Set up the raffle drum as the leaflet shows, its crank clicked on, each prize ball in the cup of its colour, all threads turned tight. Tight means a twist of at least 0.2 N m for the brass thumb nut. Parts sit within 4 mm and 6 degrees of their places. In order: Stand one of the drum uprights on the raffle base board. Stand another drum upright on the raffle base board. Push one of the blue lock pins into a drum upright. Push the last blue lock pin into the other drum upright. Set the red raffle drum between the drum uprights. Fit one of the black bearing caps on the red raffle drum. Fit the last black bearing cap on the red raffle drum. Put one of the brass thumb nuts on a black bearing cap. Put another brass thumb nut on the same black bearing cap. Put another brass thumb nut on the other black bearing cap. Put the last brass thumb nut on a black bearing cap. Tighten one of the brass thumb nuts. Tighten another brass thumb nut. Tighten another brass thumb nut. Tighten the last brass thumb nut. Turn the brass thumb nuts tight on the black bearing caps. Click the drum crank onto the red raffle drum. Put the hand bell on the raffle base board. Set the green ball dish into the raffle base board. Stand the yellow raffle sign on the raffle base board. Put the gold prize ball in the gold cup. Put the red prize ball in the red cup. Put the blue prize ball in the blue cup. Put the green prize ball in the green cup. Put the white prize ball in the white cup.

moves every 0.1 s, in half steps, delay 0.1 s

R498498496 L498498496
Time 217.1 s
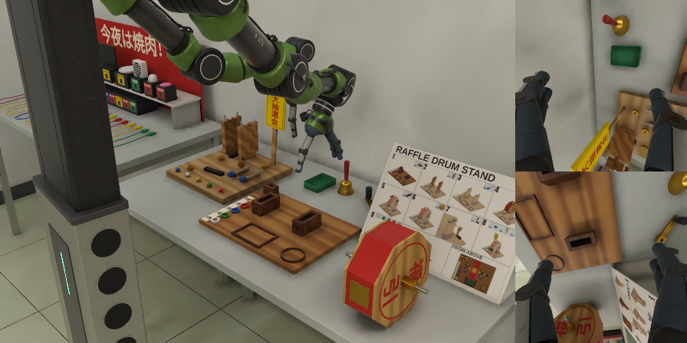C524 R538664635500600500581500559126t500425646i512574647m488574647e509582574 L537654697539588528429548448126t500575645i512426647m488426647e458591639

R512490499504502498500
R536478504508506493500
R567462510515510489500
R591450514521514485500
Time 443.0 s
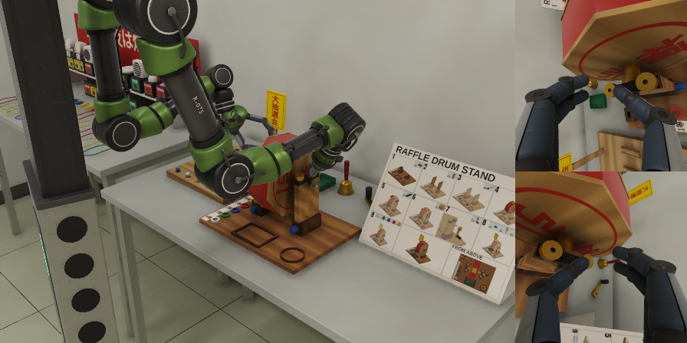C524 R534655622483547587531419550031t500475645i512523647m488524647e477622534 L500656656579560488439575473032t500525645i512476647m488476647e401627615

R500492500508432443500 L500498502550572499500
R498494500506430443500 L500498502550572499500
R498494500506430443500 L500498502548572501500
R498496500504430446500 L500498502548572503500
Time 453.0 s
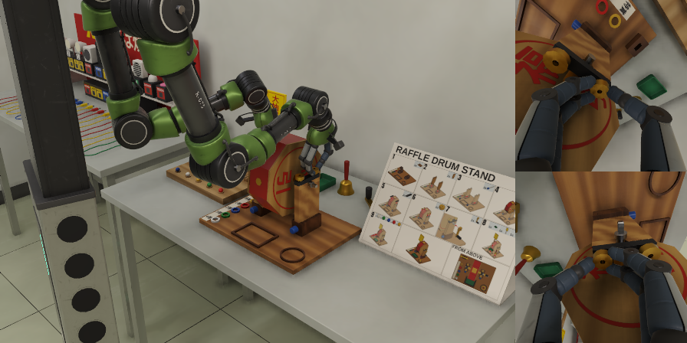C524 R534666628485598513424497435014t500484643i512517645m488513645e473621543 L505666658519598494520502598014t500516643i512485645m488486645e410627619

R498498496500524498500t500528485i500476490m500481492 L498498498500530500500t500479490m500520492
R498498496500530498500t500531482i500473488m500479490 L498498498500540500500t500477489i500519492m500521491
R498498496502532500500 L498498500500542498500t500474486i500522490m500524489
R498498496502526500500 L498498500500536498500t500471484i500524489m500526487
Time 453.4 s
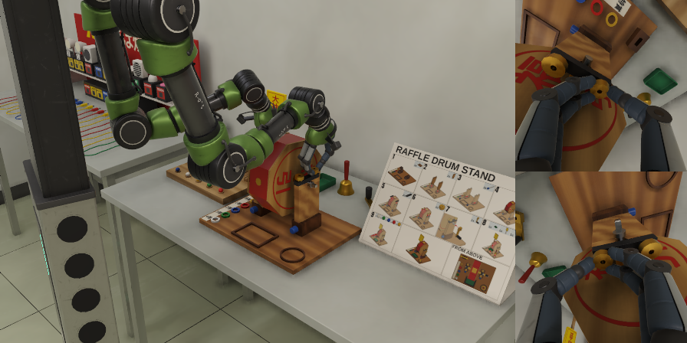C524 R534666627488598515416497445013t500484643i512517645m488512645e472622543 L505666658517598491536503593013t500516643i512485645m488486645e409627618

R498498496502520500500 L498498498502526498500
R498498498500514500500 L498498498502518500500
R498498498500512500500 L500498498502516500500
R498498498500512500500 L500498498500516500500
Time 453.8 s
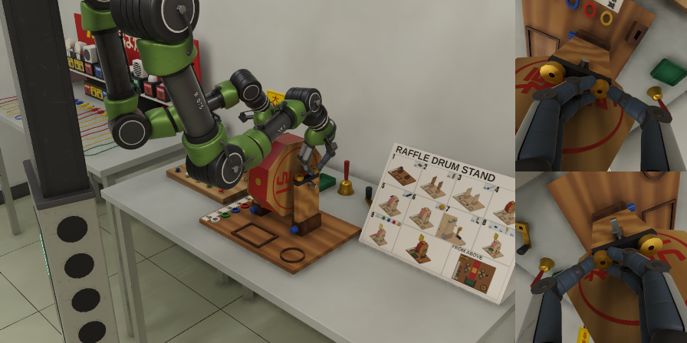C524 R534666627489598516411497455013t500484643i512515645m488513645e471622543 L505666658516598488549502587013t500516643i512485645m488486645e408627618

R498498498502512500500 L498498498500518500500
R496498498502518500500 L498498498500526500500
R496498498500524500500 L498498498500534498500
R496498498500530500500 L500498500500540498500
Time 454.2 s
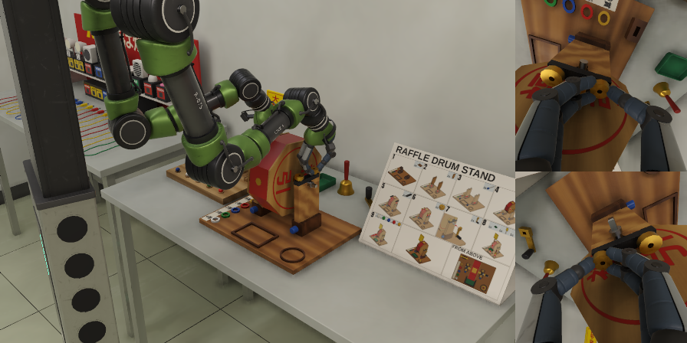C524 R534666627490598517407497462013t500484643i512515645m488514645e471622543 L505666658514598487559503581013t500516643i512485645m488486645e408627618

R496498498500532500500 L500498500500542498500
R496498498500526498500 L500498500500536500500
R498498498500520500500i500477489m500477489 L498498498500528500500
R498498498500516500500 L498498498500520500500
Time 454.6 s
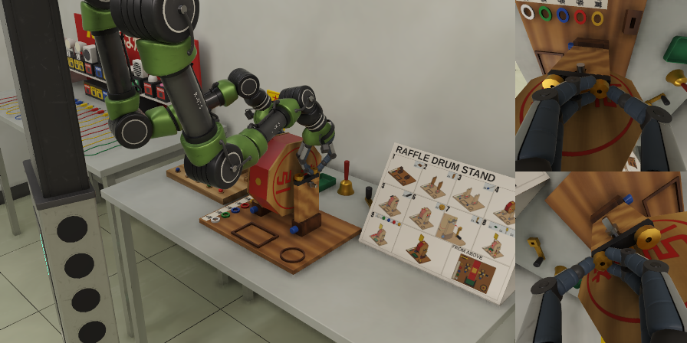C524 R534666627493598518403498477013t500484643i512513645m488514645e470622543 L505666658511598484575503566013t500516643i512485645m488486645e409627619

R498498500502514500500 L498498498500518498500
R496498500502512500500 L498498498500516498500
R496498498500512500500 L498498498502516498500
L498498498502512500500
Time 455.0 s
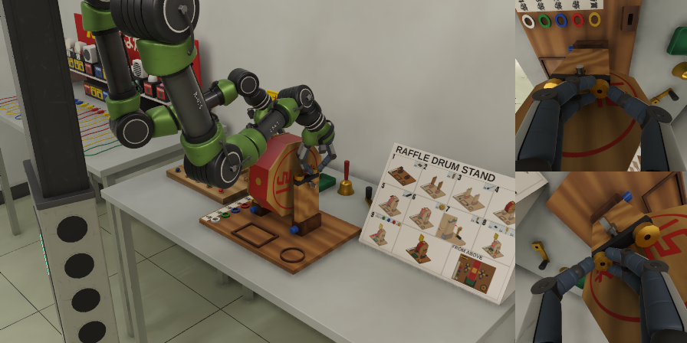C524 R534666627494598519401498484013t500484643i512513645m488515646e470622543 L505666658510598482581502559013t500516643i512485645m488486645e409627619

R498498498500500500500 L498498498500500500500
hold
L498498498
hold
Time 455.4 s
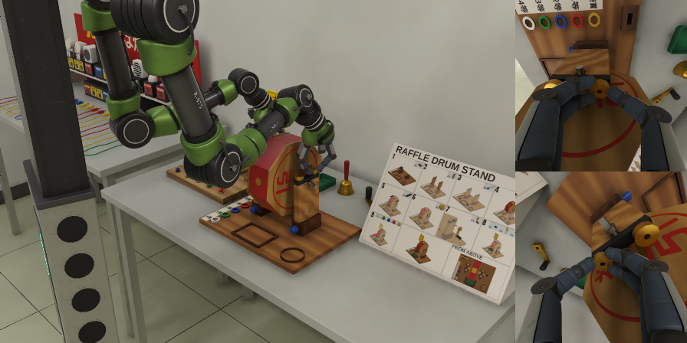C524 R534666627494598519401497484013t500484643i512513645m488515646e470622544 L505666658509598482581503558013t500516643i512485645m488486645e409627620

hold
Rt500527485i500480490m500478489 L498498498500498500500t500474486i500521490m500524488
Rt500513494i500491496m500489496 L498498498500496500500t500488495i500510497m500511496
Rt500499500i500500501m500500501 L498498498502496498500t500501500i500500501m500499500
Rt500498500i500501500m500502500 L498498498502496498500t500502500i500498500m500498500
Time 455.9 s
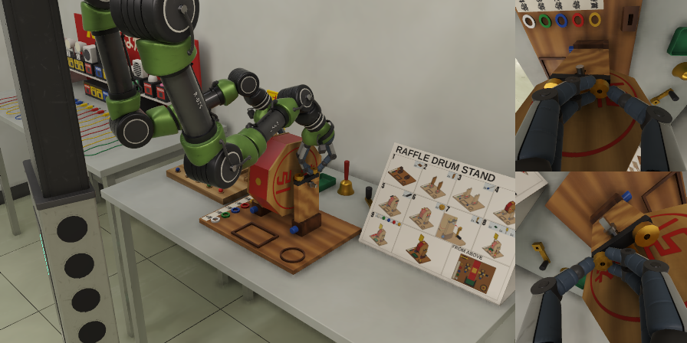C524 R534666627494598519401497484014t500484643i512514645m488515646e470622544 L505666658510598482580503560014t500516643i512484645m488486646e409627620

Rt500498500i500503500m500503500 L498498498500494498500t500502500i500498500m500498500
Rt500499500 L498500498500488500500
L498500498500468500500
L496500498500444500500
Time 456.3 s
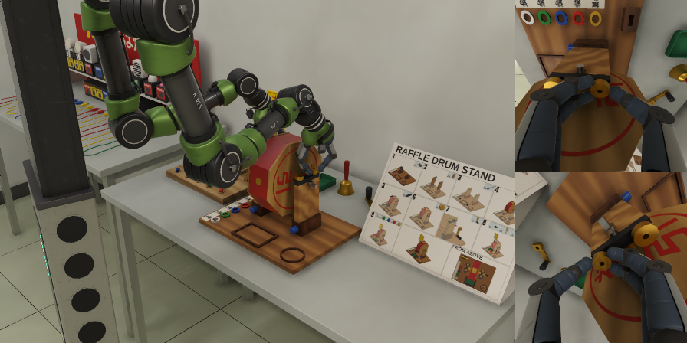C524 R534666627494598519401497484020t500480644i512517645m488518646e470622544 L505666658511598483577502564019t500519643i512482646m488483646e409627619

L496498498500428500500i500499499m500500499
L496498498500420500500
L498498498500418500500
L498498498502422500500
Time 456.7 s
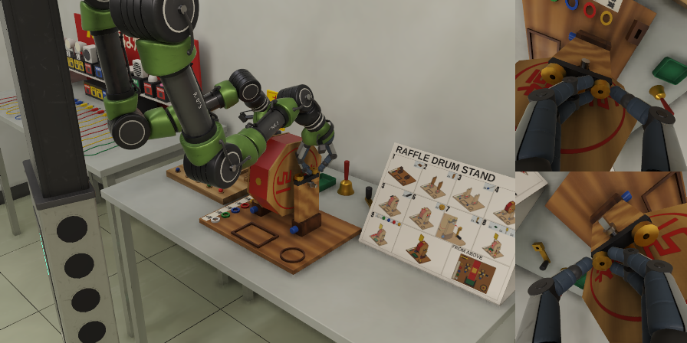C524 R534666627494598519401497484020t500480644i512517645m488518646e470622544 L504666658516598488546503589020t500520643i512482645m488483645e408627618

L500498496502444500500
L500498498502468500500m500501500
L498498498t500499499
hold
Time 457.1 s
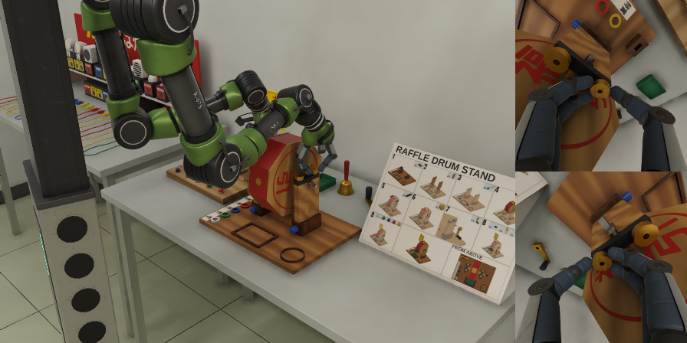C524 R534666627494598519401497484020t500480644i512517645m488518646e470622544 L505666658519598495517502598021t500520643i512481645m488482645e410627618

L498498498
hold
L498498498500502500500t500506503i500504502m500498501
Lt500501502i500500501m500502500
L498498498500504500500t500490498i500507498m500509497
Lt500479492i500514494m500517494
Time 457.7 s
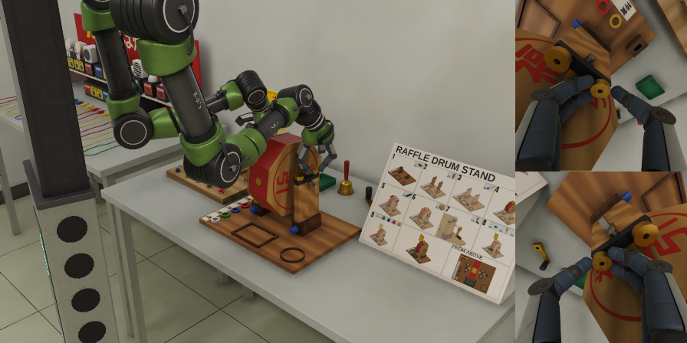C524 R534666627494598519401497484020t500480644i512517645m488518646e470622544 L504666658519598495517502599023t500522644i512482646m488482646e410627618

L500500498500504500500t500476489i500518493m500520492
L500498498500504500500
L498498498500512500500t500476488i500519492m500521491
L498498498500526500500t500473485i500521490m500523489
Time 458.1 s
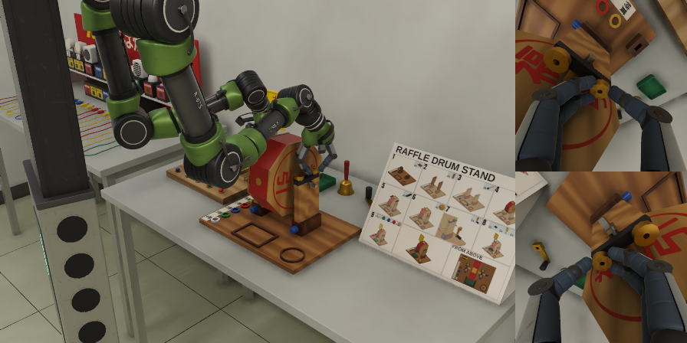C524 R534666627494598519401497484020t500480644i512517645m488518646e470622544 L505666658519598494519502598014t500517643i512485645m488485645e410627618

L498498498500536498500t500472484i500522489m500524488
L498498500500542498500
L498498500500540498500
L498498498500494500500
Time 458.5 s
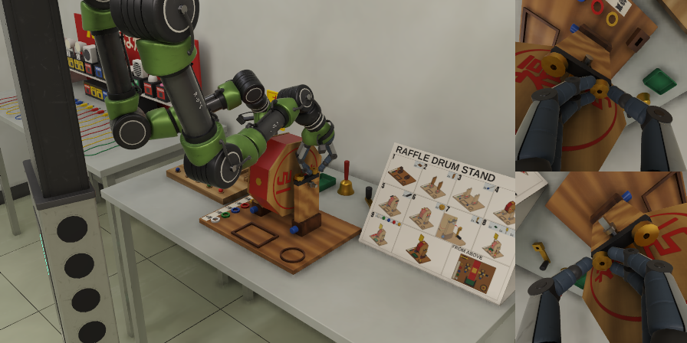C524 R534666627494598519401497484020t500480644i512517645m488518646e470622544 L505666658518598491535503594014t500516643i512485645m488486645e408627618

hold
hold
hold
hold
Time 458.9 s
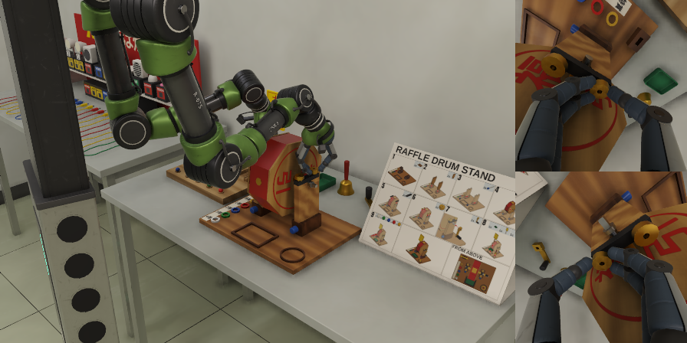C524 R534666627494598519401497484020t500480644i512517645m488518646e470622544 L505666658518598491532503595013t500516642i512485644m488486645e409627618

Rt500499500i500501500m500501500 Lt500479490i500517493m500519492
L498498498502502500500t500493497i500506498m500507498
Lt500501500i500499500m500499500
Lt500502500i500498500m500498500
Rt500501500 Lt500502500i500498500m500498500
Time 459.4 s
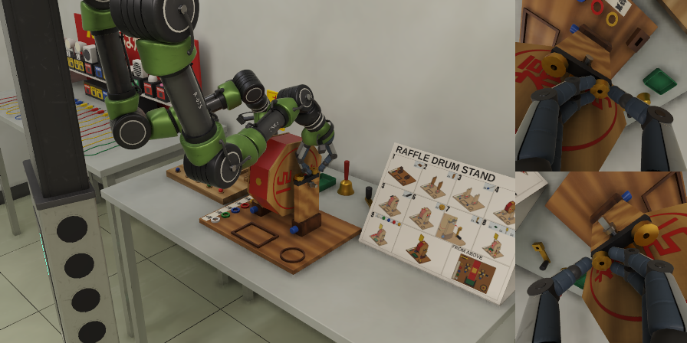C524 R534666627494598519401497484022t500480644i512518645m488519646e470622544 L505666658518598491532503595016t500518643i512484645m488485646e409627618

R498494498t500500501i500502500m500503500 L498496498
R500476494t500498501i500504501 L494478500i500499500
R499458490500496500500m500503500 L488458499
R497454484502486500500 L469450486500502496500m500500499
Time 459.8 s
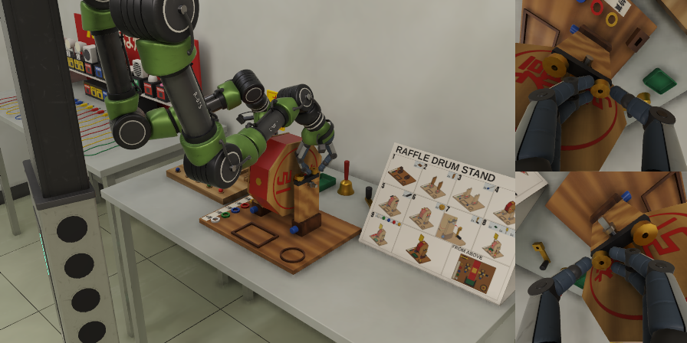C524 R534665627494598519401497484024t500479644i512520645m488521646e470622544 L504665658518598492533502595020t500520643i512482645m488482646e409627618

R491464479504474500500t500498501i500502501 L450458467499506492500t500500501i500497501m500496500
R482476475504464500500t500498501 L441476456499508492500t500502502i500496501m500495501
R478482471506458500500m500501500 L445492452499508492500t500503502i500496501m500495501
R472490468504456500500t500499500i500501500 L455504459500506494500t500504501i500497501m500497501
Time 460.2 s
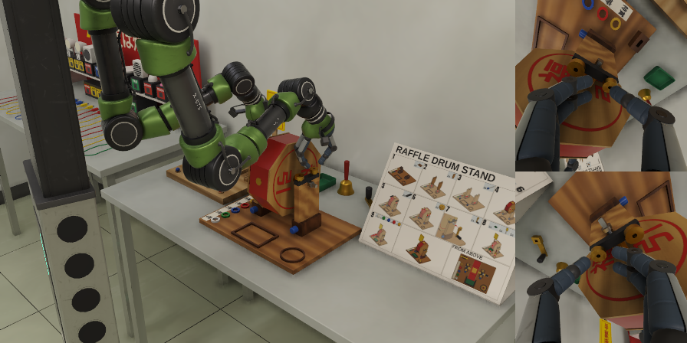C524 R533659624492598520404498473028t500477645i512522646m488523646e469623541 L498658655521597491535501594023t500520644i512480646m488480646e402628616

R472496468504458502500t500499500 L468508468500504494500t500503501
R472502470504460502500 L481508481
R474504476504464502500 L491504491i500499500
R477506479504468502500
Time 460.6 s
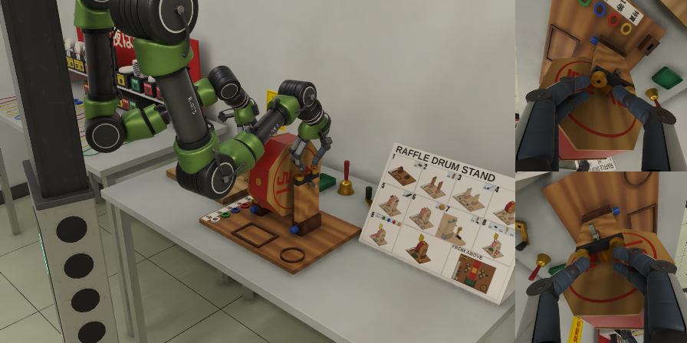C524 R529658619487597519413498450030t500476645i512523647m488523646e467624536 L492659649524597490537500593030t500524645i512477646m488477646e393627613

R481506485504472500500
R485506487504478500500
R489506491502484500500
hold
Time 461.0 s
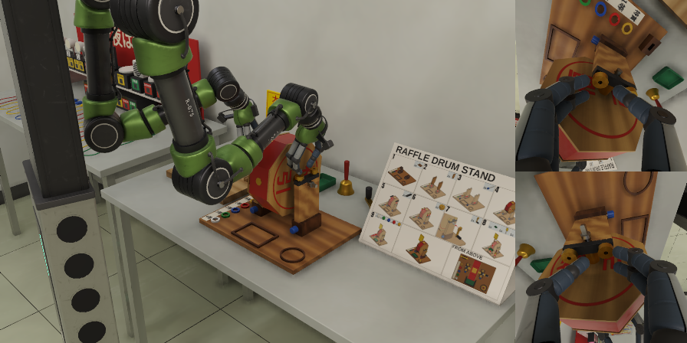C524 R525659616484597519423499436030t500476645i512523647m488523646e465625532 L492659649524597490538500593030t500525646i512477646m488477646e392627613

R496500496
hold
hold
hold
R496510500 L500506498500490500500
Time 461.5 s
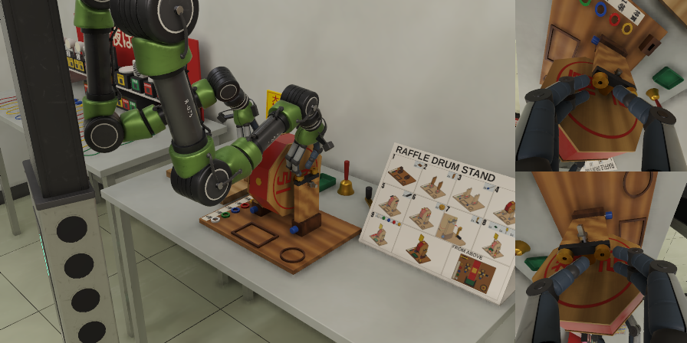C524 R525659616483597519425499433030t500476645i512523647m488523646e464626531 L492659649524597490538500593030t500525646i512477646m488477646e392627613

R492520503 L500512496500478500500
R490528503 L502518496500470500500
R492528503 L502520496500468500500
R494524502 L504524496500476500500
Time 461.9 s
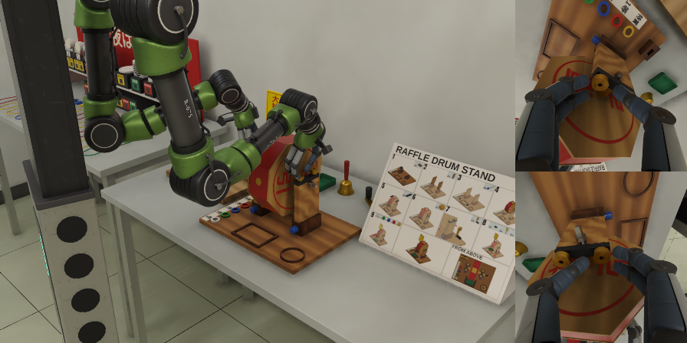C524 R524663616483597518425499433030t500476645i512523647m488523646e464626531 L492662648525597493527500596030t500525646i512477646m488477646e392627614

R494518502 L504526496500486500500
R496512502 L502520496
hold
hold
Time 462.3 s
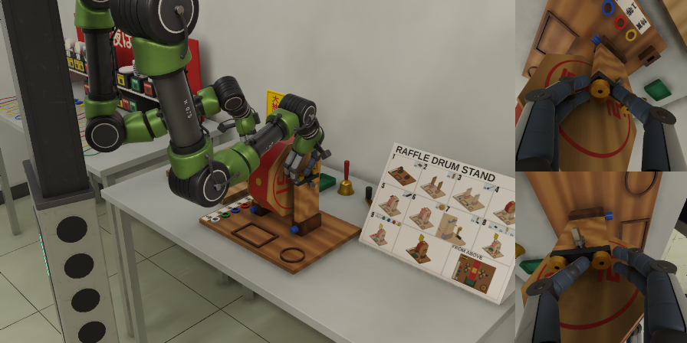C524 R523666617483597518425499433030t500476645i512523647m488523646e463626531 L493666648525597495518500598030t500525646i512477646m488477646e393627614

hold
hold
R498500498t500508500i500492500m500492500 L500500500t500492500i500508500m500508500
Rt500512500i500488500m500489500 Lt500488500i500511500m500512500
R498500496500502500500i500489500m500489500 Lt500491500i500508500m500508500
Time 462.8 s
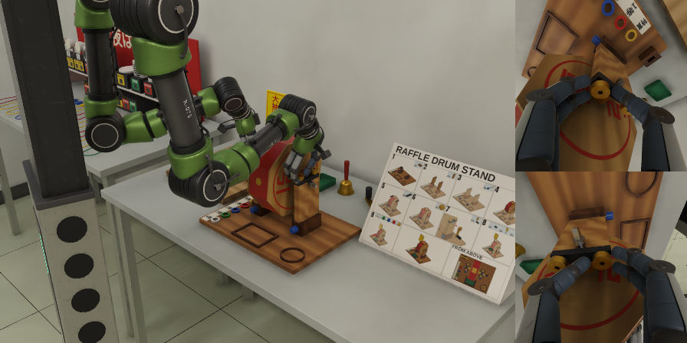C524 R523666617483597519425500433024t500479645i512520647m488520646e463626531 L493666648525597495518500598023t500521646i512480646m488480647e393627614

Rt500509496i500493497m500494498 L500500500500502500500t500492497i500505498m500505498
R496502496500504500500t500521488i500482491m500486493 L500500500500504500500t500480489i500514493m500516492
R498502498500508500500t500533479i500474486m500477488 L500500500500508500500t500468480i500524488m500526487
R498498498500516500500t500533479i500473486m500477488 L500498498500520500500t500468480i500525487m500527486
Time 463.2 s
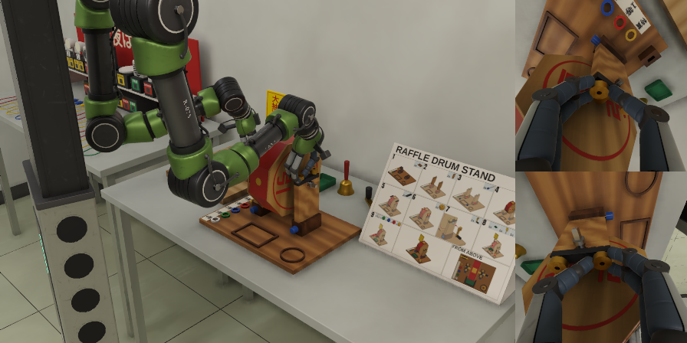C524 R523666617483597519424500435015t500483644i512517646m488514646e463626531 L493666648525597494520501598015t500516645i512484646m488483646e393627614

R498498498500524500500t500531482i500473487m500478489 L500496498502532500500t500468481i500527488m500529486
R496498498502528500500t500527486i500475489m500480491 L500496500502540500500i500527487
R496498498502532500500t500530483i500472487m500477489 L500496500502542498500m500529485
R498498498502532498500 L500496500500544498500
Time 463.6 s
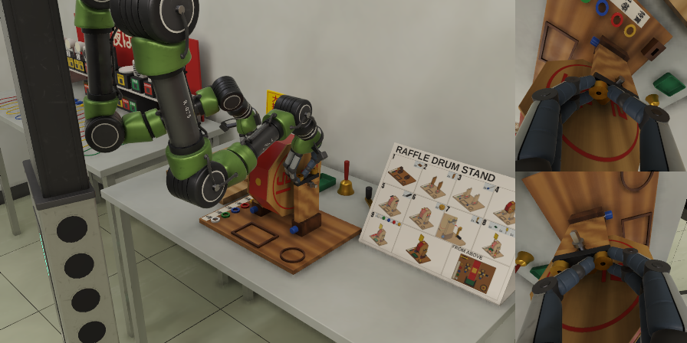C524 R523666617485597520417499445014t500485644i512517646m488515646e462626530 L494666648523597490536501593014t500515644i512484646m488483646e393627614

R498498498502532498500t500531481i500471486m500476488 L500496498500544498500
R498498498502532498500 L500496498500546498500
R498498498502534500500 L500496498502546498500
R498498498502534500500 L500496498502546498500
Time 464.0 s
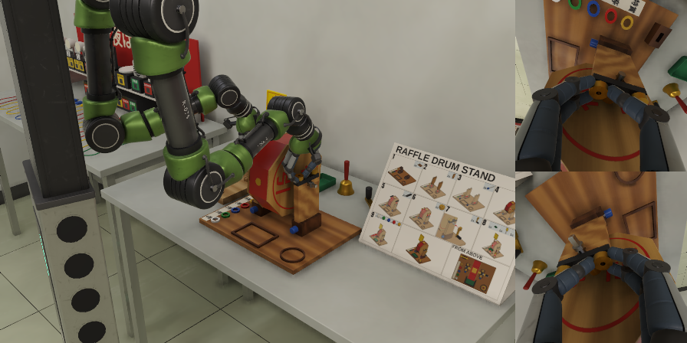C524 R523666617489597523408499461014t500485644i512517646m488515645e461626529 L494666648520597485558501581014t500515644i512484646m488483646e392627613

R496498498502532498500 L500496500500544500500
R496498498502526498500 L500496500500536500500
R498498498502520498500 L500496498500526500500
R498498498502516500500 L500496498500520498500
